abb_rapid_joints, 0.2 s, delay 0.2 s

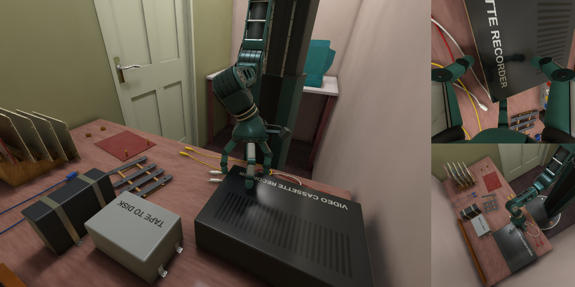R joints -24 14 82 33 -104 43, 437 240 93, 31 25 -92, 91 -37 21, 114, tips 0 -66 153, 54 31 153, -59 34 153. Torso joints 812. Base. Camera 792 462 438, -62 -59 -52, -70 72 1
MoveAbsJ [-24.1,14.2,82.3,33.2,-103.5,42.9], vmax, fine, tool0;
g_MoveTo 114.3;
Set_thumb [0.0,-66.1,153.2];
Set_index [54.3,31.4,153.1];
Set_middle [-58.5,33.8,153.0];
Set_torso [811.6];
Set_base [0.0,0.0,0.0];

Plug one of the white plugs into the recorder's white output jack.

MoveAbsJ [-22.8,12.1,87.2,33.4,-106.4,43.5], vmax, fine, tool0;
g_MoveTo 119.1;
Set_thumb [0.0,-68.1,152.2];
Set_index [58.6,34.0,152.3];
Set_middle [-59.4,33.7,152.1];
